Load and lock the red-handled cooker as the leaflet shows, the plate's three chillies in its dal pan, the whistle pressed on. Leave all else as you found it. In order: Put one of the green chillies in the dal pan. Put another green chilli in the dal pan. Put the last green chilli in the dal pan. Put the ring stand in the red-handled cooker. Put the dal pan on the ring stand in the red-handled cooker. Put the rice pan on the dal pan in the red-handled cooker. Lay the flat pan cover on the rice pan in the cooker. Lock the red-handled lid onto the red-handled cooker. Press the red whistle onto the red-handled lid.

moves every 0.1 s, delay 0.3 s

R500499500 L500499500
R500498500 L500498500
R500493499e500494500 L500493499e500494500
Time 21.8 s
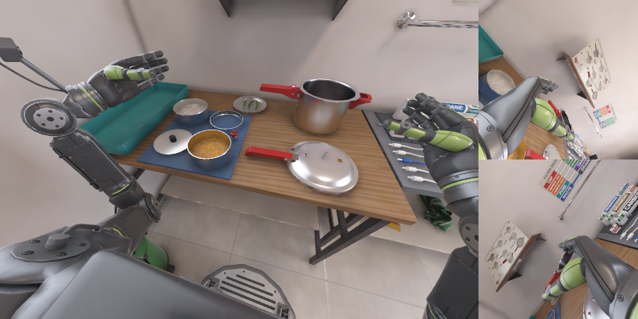C548 R584544321443485580582490557096t515488623i521606624m504606625r487607622l472604602e598621233 L455532354597482517517500401096t515512623i521394624m504394625r487393622l472396602e432613303 E517547

R500487499e500487499 L500487499e500487499
R501481499e500482499 L500481499e500482499
R501478500e501479502 L500477500e499478501
R500474500e502477505 L501474500e498476503
R500475500e502477504 L501475500e499477502
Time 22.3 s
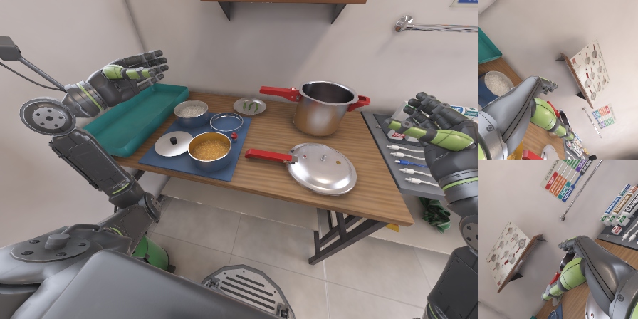C548 R584543321442485580582490557096t515488623i521606624m504606625r487607622l472604602e598622233 L455531353597482517517500401096t515512623i521394624m504394625r487393622l472396602e431614304 E517547

R500478499e501479500 L500478499e500479501
R500479499e500480500 L500479499e500480500
R500480499e499481499 L500480499e501481499
R500480499e499480499 L500480499e501480499
R500479499e500480499 L500479499e500480499
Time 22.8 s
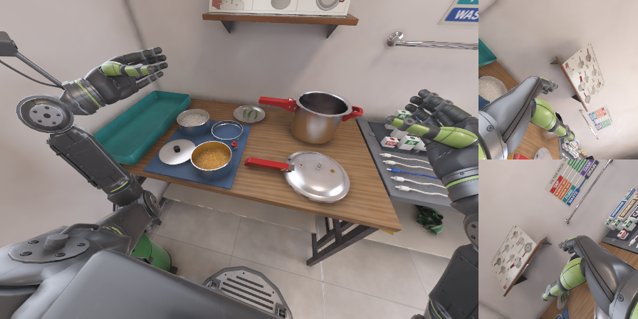C548 R584542321442485580582490557096t515488623i521606624m504606625r487607622l472604602e599621235 L455530354597482517517500402096t515512623i521394624m504394625r487393622l472396602e431613305 E517547

R500479499e500480500 L501479499e500480500
R500479499e500480500 L501479499e500480500
R501480499e499480499 L500479499e500480500
R501479499e499480499 L500479499e500480500
R500479499e500480500 L500479499e500480500
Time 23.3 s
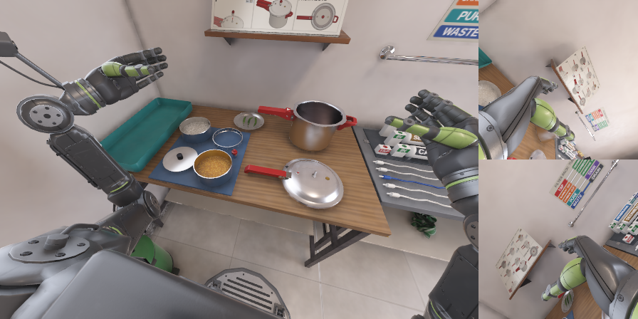C548 R584542321443485580582490557096t515488623i521606624m504606625r487607622l472604602e599621235 L455530353597482517517500401096t515512623i521394624m504394625r487393622l472396602e431613304 E517547

R500479499e500480500 L500479499e500480500
R500480499e499481499 L500480499e501481499
R500484499e497482495 L500483499e503483497
R500489499e497487494 L500489499e503488496
L500495499
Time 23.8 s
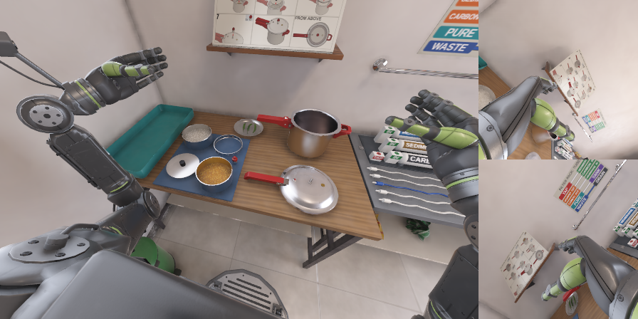C548 R584542321442485580582490557096t515488623i521606624m504606625r487607622l472604602e599621234 L455530353597482517517500401096t515512623i521394624m504394625r487393622l472396602e431613304 E517547

hold
hold
hold
hold
hold
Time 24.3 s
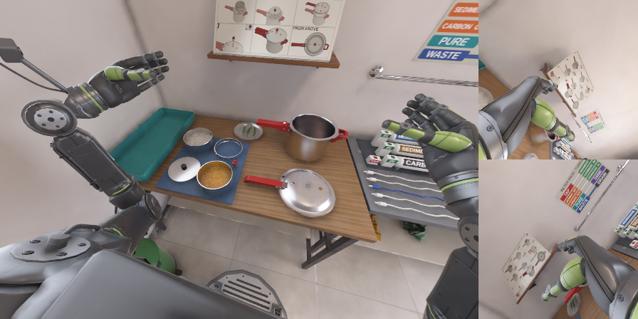C548 R584544321443485580582490557096t515488623i521606624m504606625r487607622l472604602e598621232 L455532354597482517517500401096t515512623i521394624m504394625r487393622l472396602e432614303 E517547

Li499500500m500507500r500502500
Li497500500m500533494r500520501l501508504
Li495500500m501556473r501552487l503537506
Li495500500m502552456r502563458l507561486
Lm502530460r502544447l507556457
Lm501509477r502516459l505528452
Lm501503491r501502485l501504470
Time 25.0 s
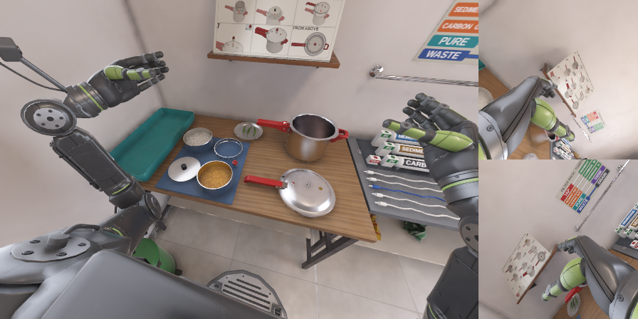C548 R584544321442485580582490557096t515488623i521606624m504606625r487607622l472604602e598621233 L455532354597482517517500402086t515512623i518395624m504427619r488416622l473407607e431613303 E517547

Lm500500494r500500498l500499493
Lr500500498l500500498
L500499499t500495502i500510502r500499496l500500498
L498499504502501503500t500488501i500517498
L496500511505503507500t500489501i500516497
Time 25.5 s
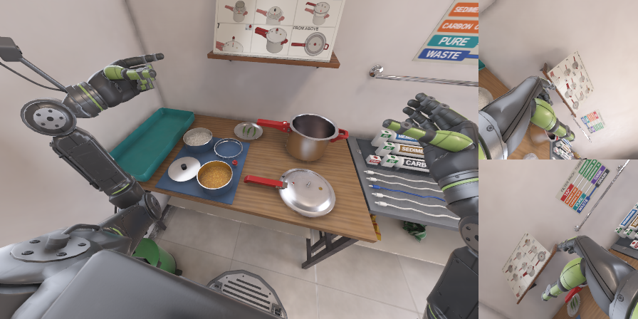C548 R584544321442485580582490557096t515488623i521606624m504606625r487607622l472604602e598621233 L455532354597482517517500402071t515512623i515395624m506457577r490460570l479461561e431613303 E517547

L493500519508505510500t500489499i500513489
L492501524510506513500t500490494i501512484
L491501526510507514500t500488488i501511487
L491502525510507514500t500488484i501510493
L492502524511506514500t500489487i500503498
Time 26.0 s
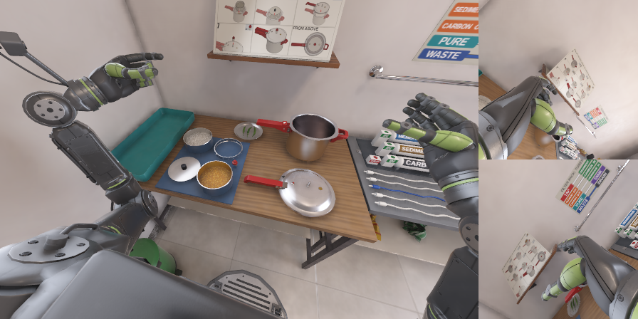C548 R584544321442485580582490557096t515488623i521606624m504606625r487607622l472604602e598621233 L454532359599490512513508401050t515500624i515414620m506456574r490460566l479461559e428610305 E517547

L492501524511506514500t501488493i501505500
L492501522511506514500t500492498i501508497m500500499r500500499l500500499
L493502521511506515500t500498499i500503500m500501500r500501500l500500501
L493503520511506515500t501499499l500500501
L493503519511506514500m500500501r500500501l500500501
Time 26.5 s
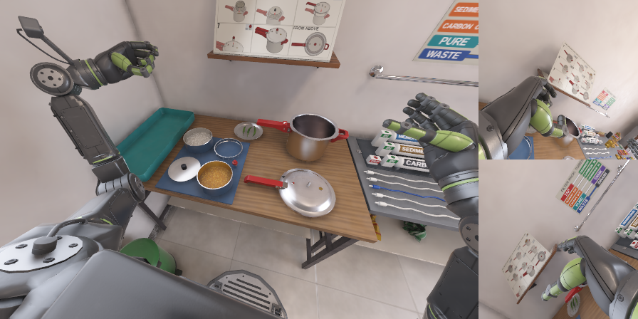C548 R584544321442485580582490557096t515488623i521606624m504606625r487607622l472604602e598621233 L449535373599516499495529404025t516482607i517427607m506456574r490460566l479461559e421598312 E517547

L494503517510506514500i500501500
L494503516510506515500t501488497i502513495m500500498r500499498l501500498
L494504514511506515500t500499500i500499500m500500499r500500499l501500500
L495505512511507514500m500500501
L495506510511507514500m500500501r500500501
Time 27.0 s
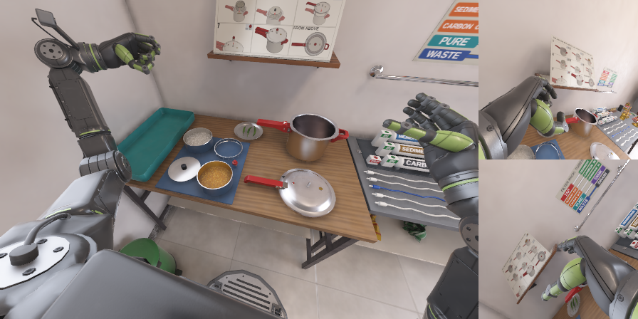C548 R584544321443485580582490557096t515488623i521606624m504606625r487607622l472604602e598621232 L445538384590542493473543414019t517477606i517430607m506457575r490460566l478461560e416583319 E517547

L495506508511506514500
L495506506511506515500
L495507505511506515500
L496508503511506514500
L496509501511507514500
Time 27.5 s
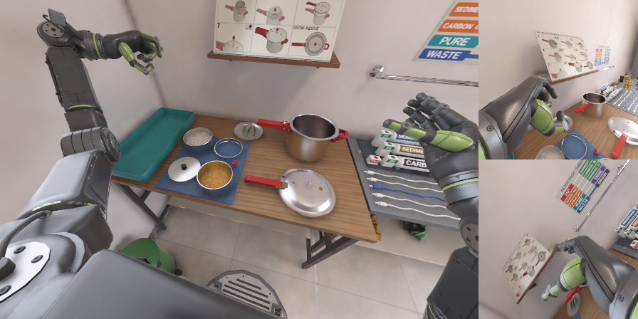C548 R584544321442485580582490557096t515488623i521606624m504606625r487607622l472604602e598621232 L441543391575566494451549428018t517476606i517430607m506457574r490460566l479461560e415567323 E517547

L495511498510507515500
L494514495510507515500
L492520490510507515500
L490527484508507515500
L489532475507507515500e477530480
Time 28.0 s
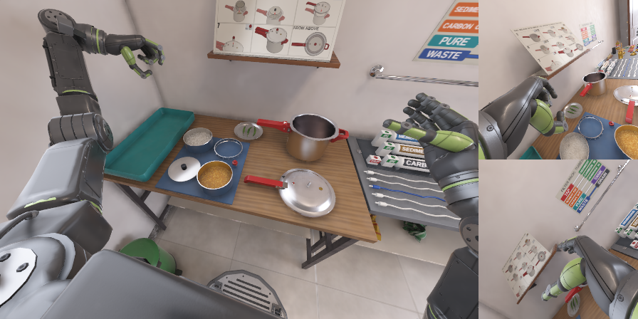C548 R584544321442485580582490557096t515488623i521606624m504606625r487607622l472604602e598621232 L437549393553585501430545445018t517476606i517429607m506457574r490460566l479461560e415559324 E517547

L490536468506506514500e464532468
L491537462505506512500e458527459
L493537460504506511500e461522455
L495534460504506510500e469519457
L497532461503505509500e476518460
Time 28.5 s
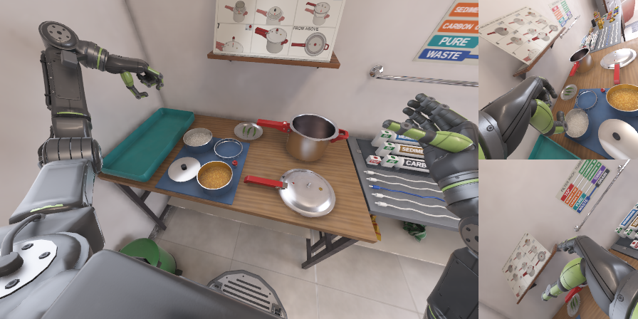C548 R584544321442485580582490557096t515488623i521606624m504606625r487607622l472604602e598621232 L430566384528596510413529461018t517476606i517429607m506457574r490460566l479461560e404572315 E517547

L497531462503504509500e482519461
L498532462503505509500
L498533463503505508500
L497533465503504508500
L498529471503503508500
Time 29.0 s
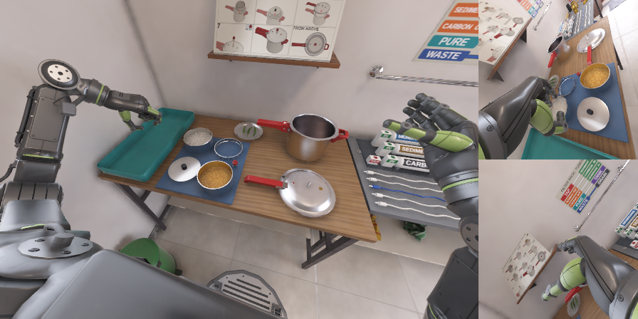C548 R584544321442485580582490557096t515488623i521606624m504606625r487607622l472604602e598621232 L427586364510598516405514472018t517476606i517429607m506457574r490460566l479461560e388583292 E517547

L499523478502503507500
L500514487
hold
L501500499500500501500
hold
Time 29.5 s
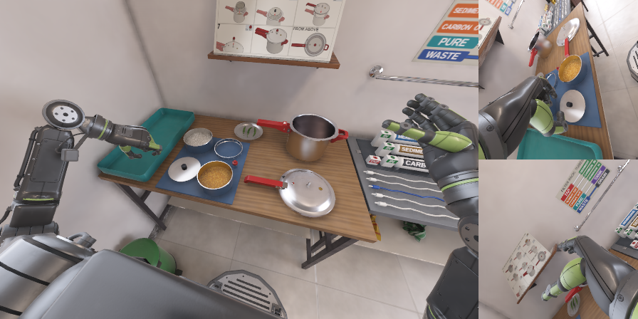C548 R584544321442485580582490557096t515488623i521606624m504606625r487607622l472604602e598621233 L425602348497597522402501480018t517476606i517429607m506457574r490460566l479461560e388597276 E517547

hold
B504499497
B513495489
B526490478
B538485467
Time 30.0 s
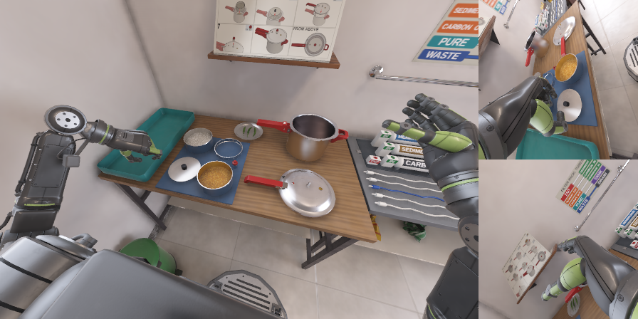C548 R584544321442485580582490557096t515488623i521606624m504606625r487607622l472604602e598621233 L425604346495597522402500480018t517476606i517429607m506457574r490460566l479461560e388598275 E517547

L505500505 B548481460
B553478456
B554478454
B552479455
B546481460
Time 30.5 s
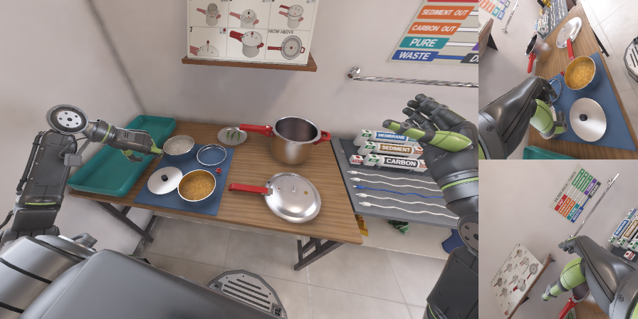C547 R585544322443485580582490557096t515488623i521606624m504606625r487607622l472604602e599621233 L426604347496597522402500480018t517476606i517429607m506457574r490460566l479461560e389598276 E517547

B538485468
B527490477
B515494487
hold
hold
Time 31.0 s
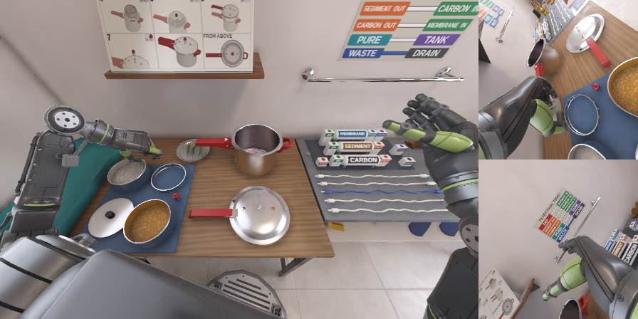C548 R584544321442485580582490557096t515488623i521606624m504606625r487607622l472604602e597621231 L424604346495597522402500480018t517476606i517429607m506457574r490460566l479461560e388598273 E517547

hold
hold
hold
hold
hold
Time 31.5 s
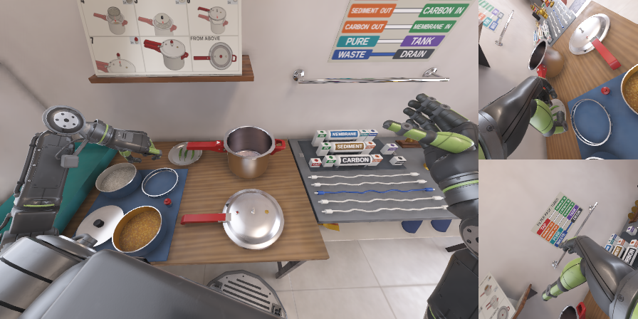C547 R584544321442485580582490557096t515488623i521606624m504606625r487607622l472604602e599621233 L425604346495597522402500480018t517476606i517429607m506457574r490460566l479461560e389598275 E517547

hold
hold
E509497
E532488
E562477
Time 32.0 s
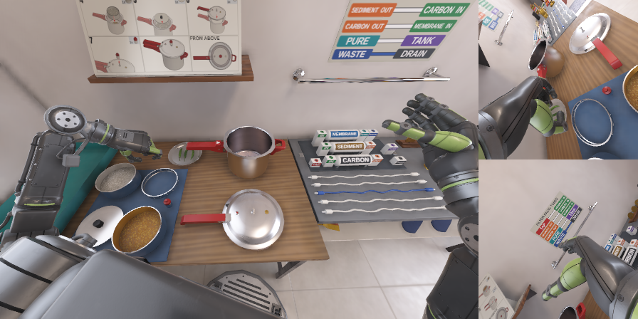C548 R584544321442485580582490557096t515488623i521606624m504606625r487607622l472604602e598621233 L425604346495597522402500480018t517476606i517429607m506457574r490460566l479461560e388598275 E517547

E585469
E589467
E571474
hold
hold
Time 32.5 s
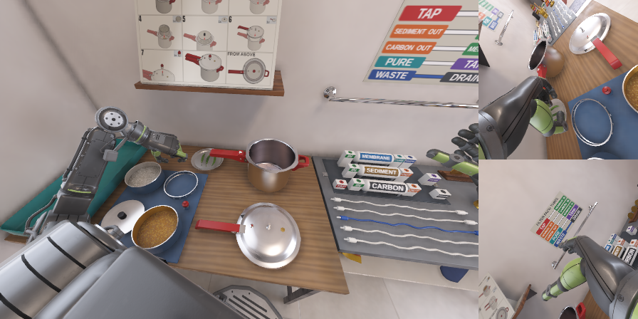C543 R601545301461485591592490538096t515488623i521606624m504606625r487607622l472604602e596623212 L450605360500597523400500501018t517476606i517429607m506457574r490460566l479461560e400599297 E529543

hold
hold
hold
hold
hold
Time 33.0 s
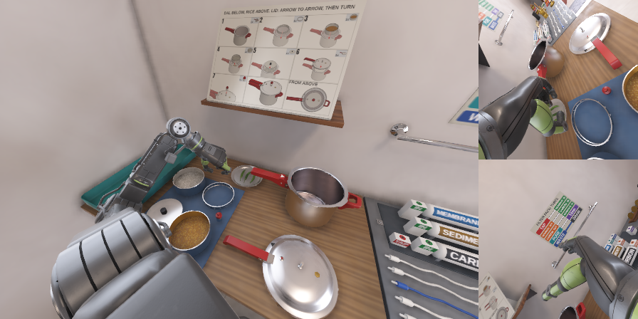C538 R615547275484485598598490515096t515488623i521606624m504606625r487607622l472604602e588624189 L483607368506597522403500525018t517476606i517429607m506457574r490460566l479461560e419601319 E543538

L504504507t500497500i500503500
L509511516t501487496i502513495m500500498r500500498l500500498
L514518526t500495499i501505499m500499500r500500499l500500499
L517523534t502484494i503514493m500500498r500500498l500500498
L519525536t500502501i500501501m500500501r500500501l500500501
L519525536t500506503i499495503m500500501
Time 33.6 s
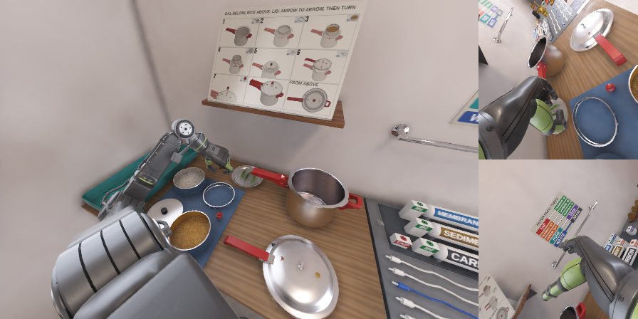C538 R615547274484485598598490515096t515488623i521606624m504606625r487607622l472604602e588624189 L486611373506597522403500525008t517469604i518437605m506457573r490460565l479461559e420600321 E543538

L519526536t499510504
L519527535501501500500
L519528534
L518528533
L516529530
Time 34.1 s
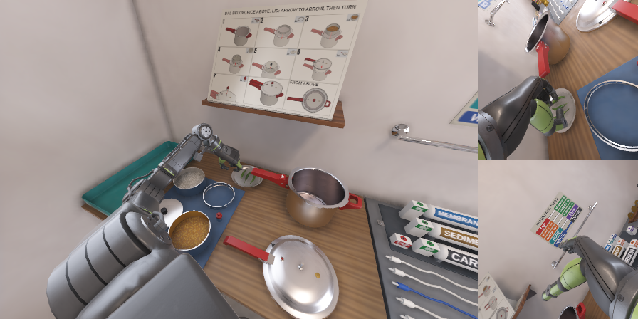C538 R615547274484485598598490515096t515488623i521606624m504606625r487607622l472604602e588624189 L495625393505598521403500525011t518472606i518434607m506457574r490460566l479461560e431598331 E543538

L514528525
L510523517
L507517510
L503509505
L501502501
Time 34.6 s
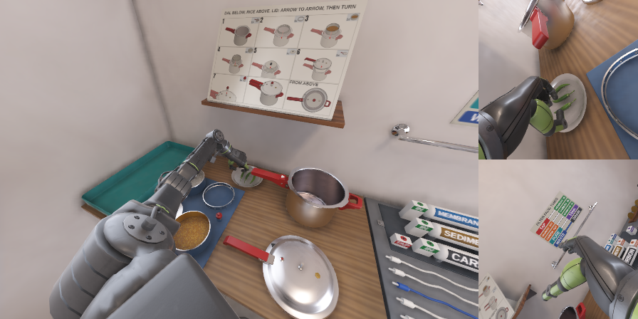C538 R615547274484485598598490515096t515488623i521606624m504606625r487607622l472604602e588624188 L504641409505598521403500526012t517472606i518433608m506456574r490460566l479461560e451598339 E543538

L500499500
hold
hold
hold
hold
L500498498
